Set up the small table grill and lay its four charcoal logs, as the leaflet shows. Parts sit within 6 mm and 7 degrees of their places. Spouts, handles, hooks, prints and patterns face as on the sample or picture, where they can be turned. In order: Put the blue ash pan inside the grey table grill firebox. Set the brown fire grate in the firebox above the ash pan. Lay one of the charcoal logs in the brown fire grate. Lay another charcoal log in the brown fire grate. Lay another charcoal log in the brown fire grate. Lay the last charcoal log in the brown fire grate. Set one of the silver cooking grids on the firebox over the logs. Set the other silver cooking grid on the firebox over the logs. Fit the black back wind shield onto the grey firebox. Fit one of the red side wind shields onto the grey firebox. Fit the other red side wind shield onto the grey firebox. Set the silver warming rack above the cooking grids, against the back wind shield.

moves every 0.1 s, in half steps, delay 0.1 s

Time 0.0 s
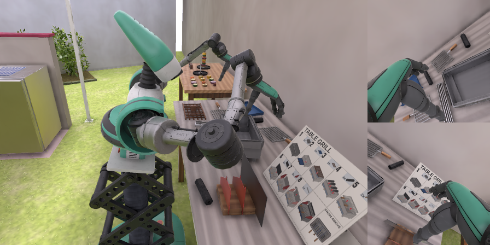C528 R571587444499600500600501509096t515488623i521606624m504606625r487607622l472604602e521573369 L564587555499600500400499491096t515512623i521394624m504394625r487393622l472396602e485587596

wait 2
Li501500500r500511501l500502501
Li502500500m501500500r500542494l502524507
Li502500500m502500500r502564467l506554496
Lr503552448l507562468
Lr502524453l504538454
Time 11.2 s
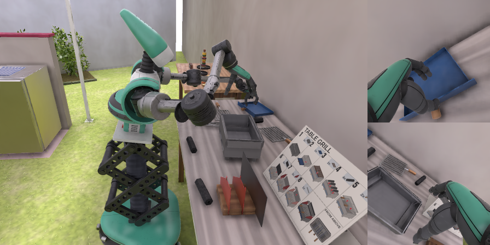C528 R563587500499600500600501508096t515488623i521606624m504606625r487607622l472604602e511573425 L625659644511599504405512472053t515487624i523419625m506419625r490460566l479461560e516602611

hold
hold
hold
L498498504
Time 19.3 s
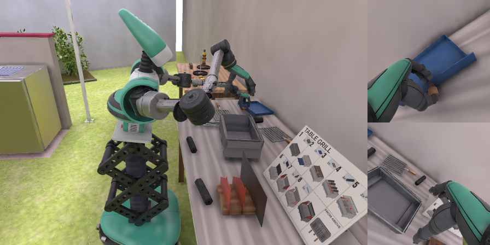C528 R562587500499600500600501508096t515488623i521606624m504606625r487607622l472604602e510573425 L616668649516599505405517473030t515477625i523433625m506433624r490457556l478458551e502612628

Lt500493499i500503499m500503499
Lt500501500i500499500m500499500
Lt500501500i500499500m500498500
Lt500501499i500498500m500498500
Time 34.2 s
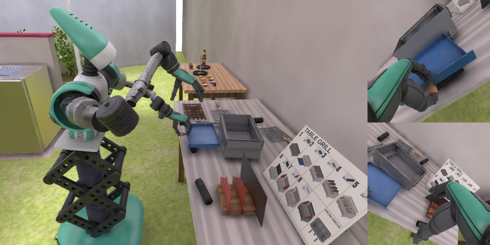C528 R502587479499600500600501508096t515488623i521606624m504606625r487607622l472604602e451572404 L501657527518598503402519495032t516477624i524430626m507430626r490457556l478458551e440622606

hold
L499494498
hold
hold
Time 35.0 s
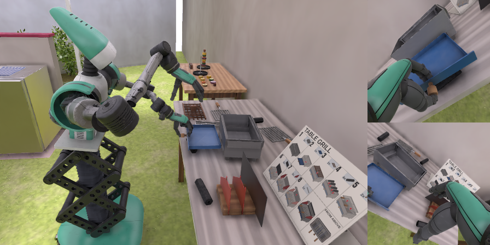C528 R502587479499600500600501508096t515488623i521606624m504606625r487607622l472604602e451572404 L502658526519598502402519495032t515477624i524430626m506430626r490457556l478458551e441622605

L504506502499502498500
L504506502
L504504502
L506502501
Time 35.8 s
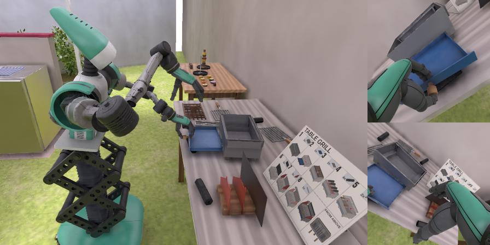C528 R502587479499600500600501508096t515488623i521606624m504606625r487607622l472604602e451572404 L505661527518598501402518497032t514477624i524430626m506430626r490457556l478458551e440623605

L509494493500500497500
L507494492
L507494492
L507496492
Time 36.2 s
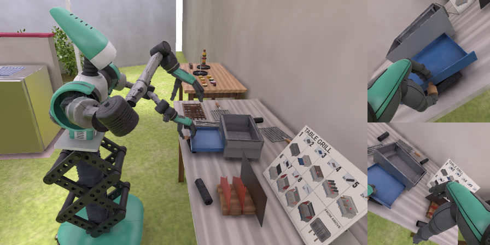C528 R503587479499600500600501508096t515488623i521606624m504606625r487607622l472604602e451572404 L507661525518598501402518497032t514477624i524430626m506430626r490457556l478458551e441623603

L508496494
L509494495e508492497
L509494498499502496500
L508494501499504496500
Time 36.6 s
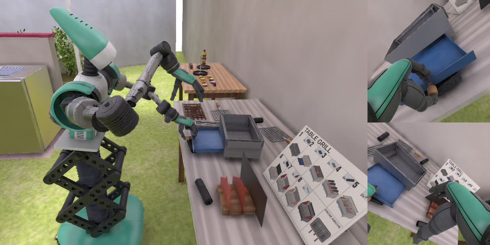C528 R502587479499600500600501508096t515488623i521606624m504606625r487607622l472604602e451572404 L509661524518598501402518496032t515477624i523430626m506430626r490457556l478458551e443622602

L510496503500504497500
L511494504500504497500
L510494503
L507496502
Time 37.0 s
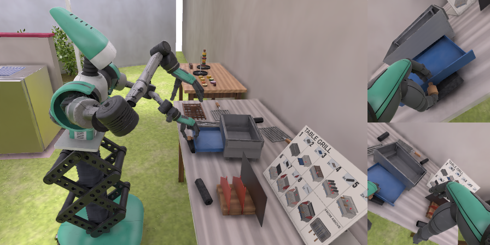C528 R502587479499600500600501508096t515488623i521606624m504606625r487607622l472604602e451572404 L511661525518598501402518499032t516477624i523430626m506430626r490457556l478458551e443621602

L506496501500502497500
hold
hold
hold
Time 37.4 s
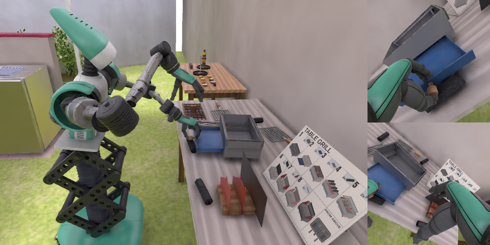C528 R503587479499600500600501508096t515488623i521606624m504606625r487607622l472604602e451572404 L513661525518598501402518500032t516477624i523430626m506430626r490457556l478458551e443621602

L501496502499502496500
L508496504499504496500
L516496508499506496500
L521494511501508494500
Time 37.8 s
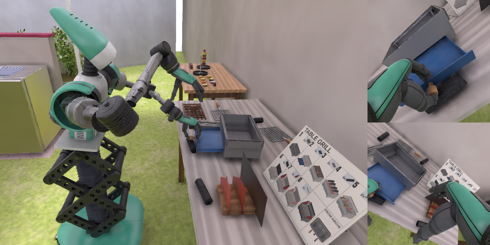C528 R502587479499600500600501508096t515488623i521606624m504606625r487607622l472604602e451573404 L514661526518598500402518501032t516477624i523430626m506430626r490457556l478458551e443621603

L526496510502510496500
L530496510500510497500
L536496507499506496500
L539496505499504496500
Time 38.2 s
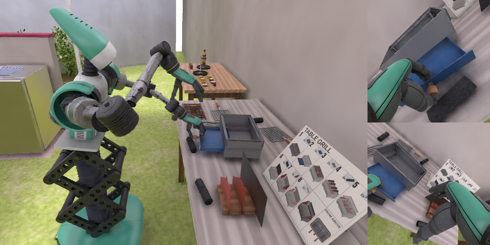C528 R502587479499600500600501508096t515488623i521606624m504606625r487607622l472604602e451572404 L521661528518598499402518507032t515477624i523430626m506430626r490457556l478458551e443620604

L546496500
L549496498
L550494496e522490476
L546494497
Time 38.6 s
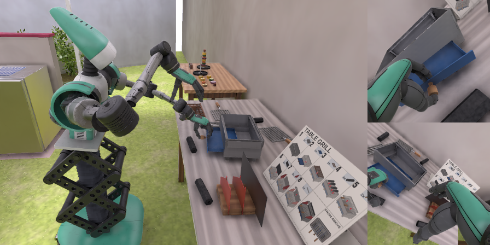C528 R503587479499600500600501508096t515488623i521606624m504606625r487607622l472604602e451572404 L531662528518598499402518508032t516477624i523430626m506430626r490457556l478458551e446619600

L533494497
L519494498
L508494501
hold
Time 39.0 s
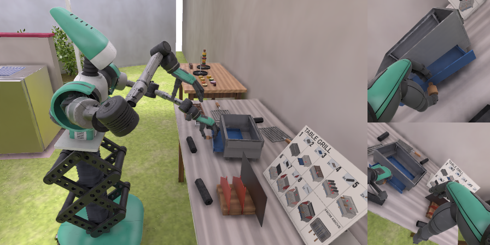C528 R503587479499600500600501508096t515488623i521606624m504606625r487607622l472604602e451573404 L538662528518598499402518508032t515477624i523430626m506430626r490457556l478458551e449618596

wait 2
Lt502463487i497521493
L499498498500500500500t501481495i499511497m500511495
Lt501500500i501500500m500501500
Lt501501500i501499500m500499500
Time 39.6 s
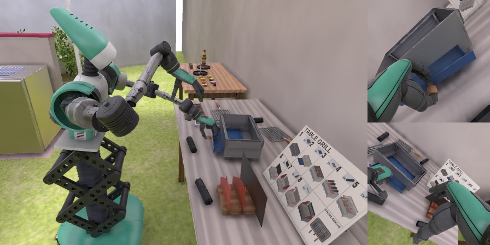C528 R503587479499600500600501508096t515488623i521606624m504606625r487607622l472604602e451573404 L538662528517598499402518508032t515477624i523430626m506430626r490457556l478458551e449618596

Lt500501500i500498500m500498500
Lt500501500i500498500m500498500
Lt500501500i500497500m500497500
Lt500507500i500493500m500493500r500500503l501502502
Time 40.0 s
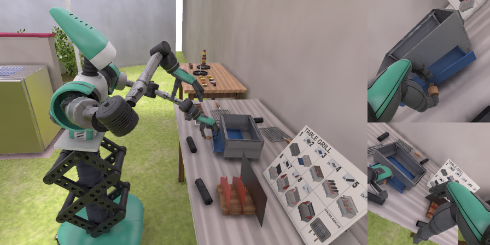C528 R502587479499600500600501508096t515488623i521606624m504606625r487607622l472604602e451573404 L538661527518598498402518508038t516480624i524428626m507428626r490457556l478458551e449618596

Lt499506500m500493499r500501504l500501503
Lt499504500r500502507l501502506
hold
Lr500499503l500500503
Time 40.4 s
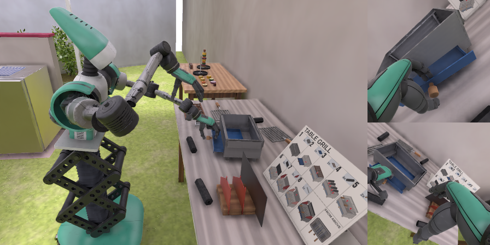C528 R502587479499600500600501508096t515488623i521606624m504606625r487607622l472604602e451573404 L538661527518598499402518508050t515486624i524421626m507421625r490459560l478460555e449618596

Lt500499500r500500502l500500502
L500496500r500500502l500500502
L500488500r500501502
L498476501
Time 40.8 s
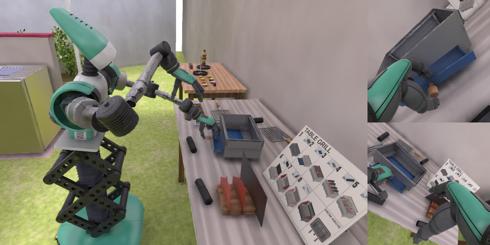C528 R502587479499600500600501508096t515488623i521606624m504606625r487607622l472604602e451573404 L538661528518598499402518508050t515485624i524421626m507420625r490459565l478461559e449618596

L498468501
L488468501
L471476502500498503500
L456486501501498504500
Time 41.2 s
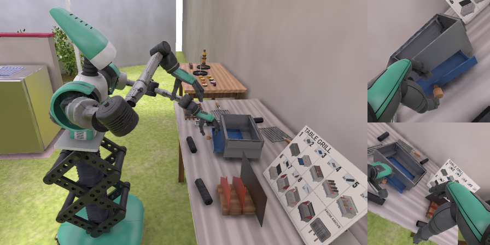C528 R502587479499600500600501508096t515488623i521606624m504606625r487607622l472604602e451573404 L536655528518598499402518508050t515485624i524421626m507420625r490459565l478461559e449616597

L446492502501498507500e487494523
L444500503501498507500e487496523
L448506502501498507500
L461520502501498507500
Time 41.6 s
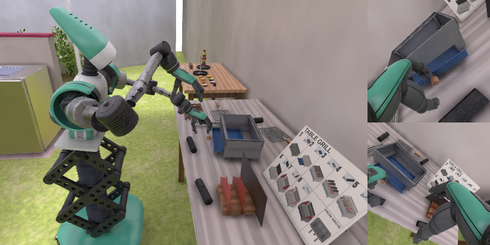C528 R502587479499600500600501508096t515488623i521606624m504606625r487607622l472604602e450572404 L524654528514599499401514507050t515485624i524421626m507420625r490459565l478461559e447615602

L480532500
L496538501
L510530500
L522518498
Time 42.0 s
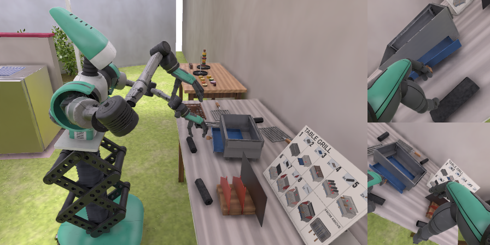C528 R502587479499600500600501508096t515488623i521606624m504606625r487607622l472604602e451573404 L521661529512599499401512506050t515485624i524421626m507420625r490460565l478461559e444618603

L529506498
L532500498
L534500499
L534500499
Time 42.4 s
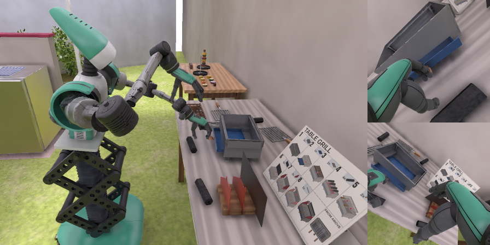C528 R502587479499600500600501508096t515488623i521606624m504606625r487607622l472604602e451572404 L527662528512599499401512506049t515485624i524421626m506422625r490460565l478461559e446618600

L529500498i500500499m500498501
L522500498
L516500498m500497501e507492492
L512500499i500499500
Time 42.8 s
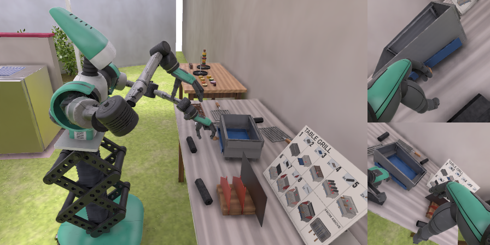C528 R502587479499600500600501508096t515488623i521606624m504606625r487607622l472604602e451572404 L532662528512599499401512506048t515485624i524422625m506423625r490459565l478461559e448618597

L507500499
Lm500496500
L502502499
hold
Lm501497501
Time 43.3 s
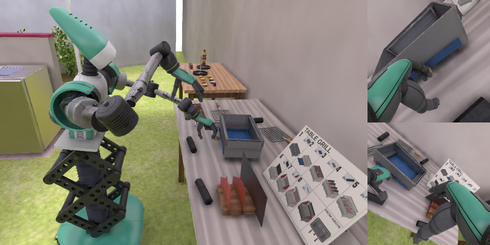C528 R502587479499600500600501508096t515488623i521606624m504606625r487607622l472604602e450572404 L534662528512599499401512506049t515485624i524421625m506421625r490460565l478461559e449617596

hold
L497500500
L492500499
L484496499m501499500
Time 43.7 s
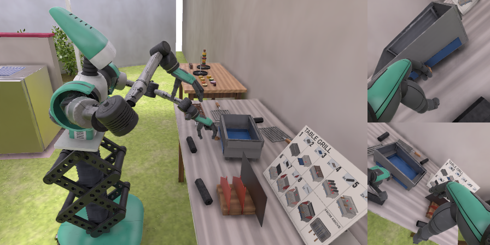C528 R502587479499600500600501508096t515488623i521606624m504606625r487607622l472604602e450572404 L533662528512599499401512506050t515485624i524421625m506419626r490460565l478461559e449617596

L478488502
L478474502m500502499
L486460501
L493458501
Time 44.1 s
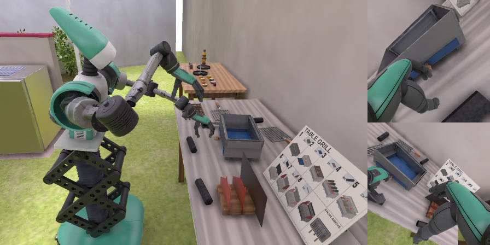C528 R502587479499600500600501508096t515488623i521606624m504606625r487607622l472604602e450572404 L529658528512599499401512506050t515485624i524421625m507420625r490460565l478461559e448617598

L498466501
L500478500
L500490500
hold
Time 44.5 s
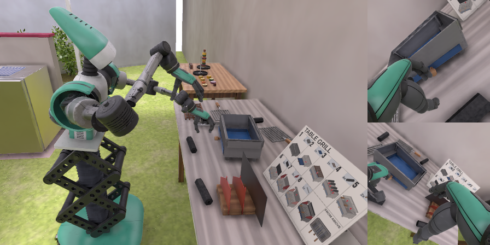C528 R502587479499600500600501508096t515488623i521606624m504606625r487607622l472604602e450572404 L529652528512599499401512506050t515485624i524421625m507420625r490460565l478461559e448615599

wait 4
L500502500
hold
hold
hold
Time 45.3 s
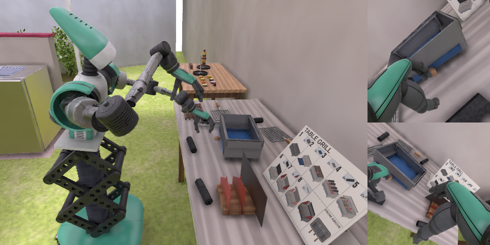C528 R502587479499600500600501508096t515488623i521606624m504606625r487607622l472604602e450572404 L529653528512599499401512506050t515485624i524421625m507420625r490460565l478461559e448615599

Lt500501500i500499501m499501500
Lt500506501i498492502m499510497
Lt500516501i495483501m498529479
Lt500523499i493478498m500534460
Lt500520498i494482497m501522460
Lm501509474
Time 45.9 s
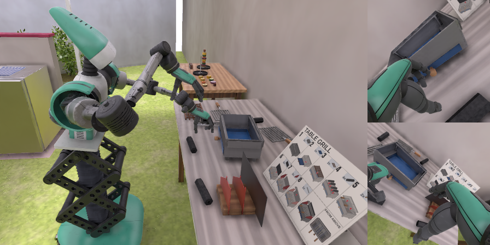C528 R502587479499600500600501508096t515488623i521606624m504606625r487607622l472604602e450572404 L529653528512599499401512506059t515500625i519404626m505449604r490460565l478461559e448615599

Lt500505499m500501488
Lm500501494
Lm500500496
R499498498 L499500506t500495501i499511502
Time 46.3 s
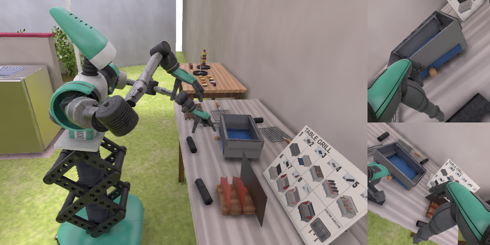C528 R502587479499600500600501508096t515488623i521606624m504606625r487607622l472604602e450572404 L529653528512599499401512506072t515512623i516394624m506456577r490460565l478461559e448615599

R499498496500496500500 L499500511t500490501i499516502
R497496490500492500500 L498500524t500488501i499516501
R494494482500488500500 L496498541501498502500t500487500i500511500e485490529
R489492473500482500500 L495498562500496503500t500488500i500510500e476486541
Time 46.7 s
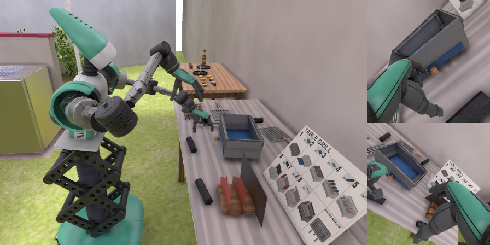C528 R502586478499600500599501511096t515488623i521606624m504606625r487607622l472604602e450573403 L529653531512599499401512506055t515503624i515409626m506457575r490460565l478461559e447615601

R487490467500476500500 L494498580t500488500i500504500
R487488460502472499500 L492498595500498503500t500494500i500504500
R485486458502470499500 L493498602501496504500t500496500
R486486455500468500500 L493498602t500498500i500505500m500500499
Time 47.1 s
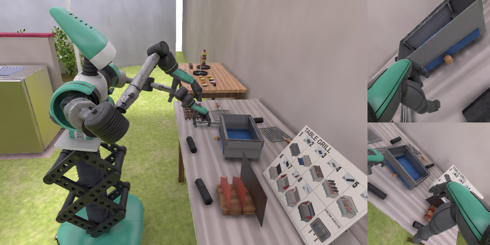C528 R500584471499600500596500527096t515488623i521606624m504606625r487607622l472604602e443575397 L528653547510599500401510504037t515489624i515417626m506457575r490460565l478461559e440612611

R486486455500468500500 L493498602500496503500t501488499i501513499m500500497r500500498l501500498
R486486455500470500500 L493498602500496503500t500499500i500502500m501500500r500500501l501500500e453478544
R487488457500472500500 L493498602500496503500i500496500m500500501e455476540
R489490463500474500500 L491498603501496504500e456480534
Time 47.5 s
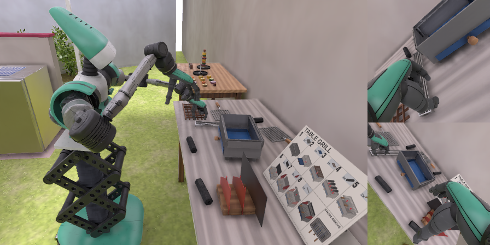C528 R497582462500600500587500549096t515488623i521606624m504606625r487607622l472604602e435579391 L526652569508600500400508501026t515482624i515426625m506457573r490460565l479461558e430609622

R491490472500478500500 L493498602e459482529
R494492479500486500500 L494498603500498503500i500499500e461482525
R495496486498492501500 L494500603500496503500e463484521
R497498492498496501500 L491498603500496503500
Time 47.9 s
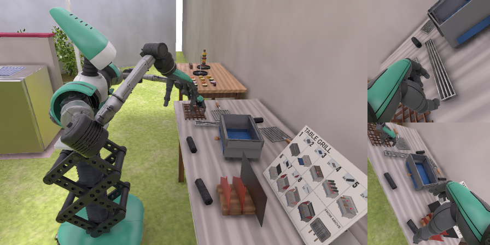C528 R494580455500600501578500562096t515488623i521606624m504606625r487607622l472604602e431580388 L524652592506600500400506499034t515487624i515419625m506457574r490460566l479461559e421605628

R499500498500498500500 L491498603500496503500
R500500500 L493498602500496503500
L493500602501496504500
L493500599
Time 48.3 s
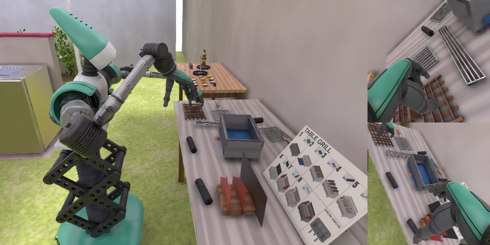C528 R494580454500600500577500564096t515488623i521606624m504606625r487607622l472604602e431580388 L523652614503600500400503496034t515487624i515419625m506457574r490460566l479461559e414602632

L493498596500496503500
L493498586
L494498570501498502500
L496500551501498502500
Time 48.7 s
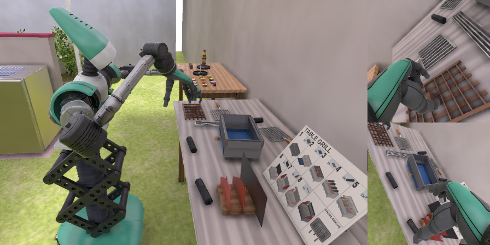C528 R494580454500600500577500564096t515488623i521606624m504606625r487607622l472604602e431580388 L521652634501600500400501494034t515487624i515419625m506457574r490460566l479461559e413601632

L499498531
L499498516
L499498506
hold
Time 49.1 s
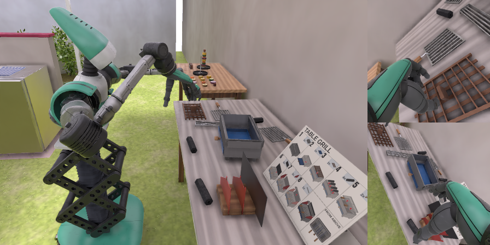C528 R494580454500600500577500564096t515488623i521606624m504606625r487607622l472604602e431580388 L521652642500600500400500493034t515487624i515419625m506457574r490460566l479461559e413601632

hold
L498510501
L497520500
L497532500
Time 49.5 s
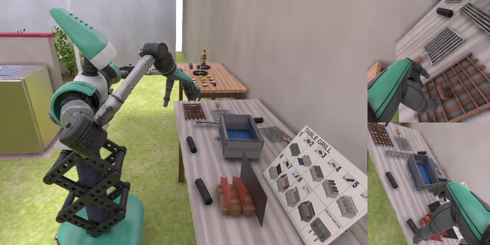C528 R494580454500600500577500564096t515488623i521606624m504606625r487607622l472604602e431580388 L521653643500600500400500493034t515487624i515419625m506457574r490460566l479461559e413601632

L497540500e502504499
L497540500501498502500
L498534501
L499530498500500500500
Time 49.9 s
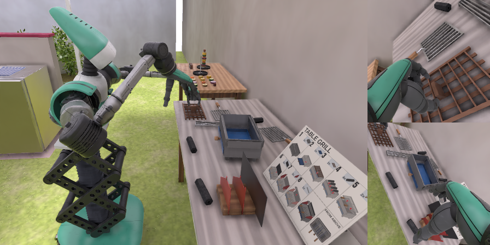C528 R494579454500600500577500564096t515488623i521606624m504606625r487607622l472604602e431580388 L520661643500600501400500492034t515487624i515419625m506457574r490460566l479461559e413602632

L500520500
L500514500
L500508500
hold
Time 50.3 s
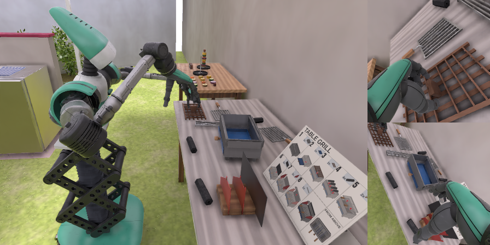C528 R494580454500600500577500564096t515488623i521606624m504606625r487607622l472604602e431580388 L520665643500600500400500492034t515487624i515419625m506457574r490460566l479461559e414604631

L500500500
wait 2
Lt500497500i500503500
Lt500495500i500505500
Lt500495500i500505500
Lt500496500i500505500
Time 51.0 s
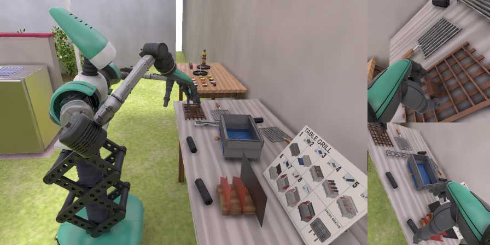C528 R494580454500600500577500564096t515488623i521606624m504606625r487607622l472604602e431580388 L520666643500600500400500492031t515485624i515422626m506457574r490460566l479461559e414604631

Lt500496500i500505500
Lt500496500i500505500
Lt500496500i500505500
Lt500496500i500506500
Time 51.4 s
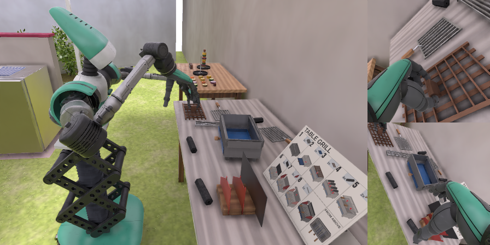C528 R494580454500600500577500564096t515488623i521606624m504606625r487607622l472604602e431580388 L520666643500600500400500492023t515480624i515427626m506457574r490460566l479461559e414604631

Lt500499500i500502500
Lt501486497i502515496m500500499r500500498l500500499
Lt503471491i504529490m500500497r500500497l500500497
Lt504461485i506538483
Lm500500497r500500497
Lt504461484i506538483m500500497r500500497l501499498
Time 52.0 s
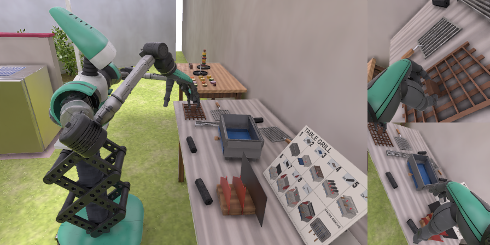C528 R494580454500600500577500564096t515488623i521606624m504606625r487607622l472604602e431580388 L520666643500600500400500492018t515477624i515430625m506457571r490460563l479460557e414604631

L500496500m500500497l501499498
L500494500m500500497r500500497l501499498
L500492500m500500497l500500498
L500484500m500500497r500499497l500500498
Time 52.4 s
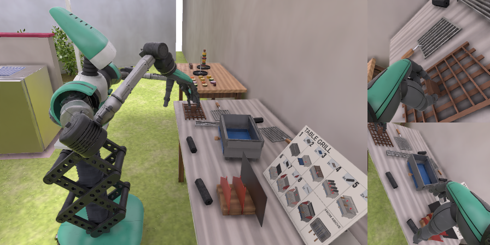C528 R494580454500600500577500564096t515488623i521606624m504606625r487607622l472604602e431580388 L520666643500600500400500492018t515476624i515430625m506457568r490460560l479459554e414604631

L500476500
L500460500m500500497r500499498l500499498
L499450498
L498444497m500499498r499499498
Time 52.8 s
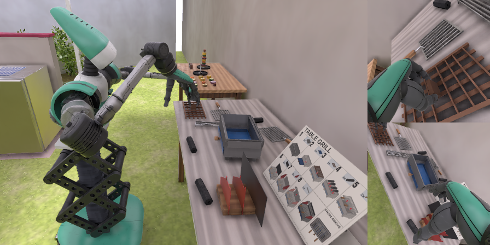C528 R495580455500600500577500564096t515488623i521606624m504606625r487607622l472604602e431580388 L520661643500600500400500492018t515476624i515430625m506457564r490459558l479459552e413603632

L498448497
L500460500
L499476498
L499484498
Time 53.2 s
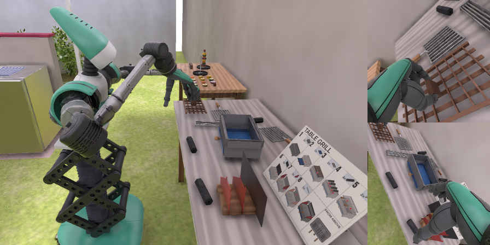C528 R494580455500600500577500564096t515488623i521606624m504606625r487607622l472604602e431580388 L520654643500600500400500492018t515476624i515430625m506456563r490458556l478459551e413601632

hold
hold
hold
hold
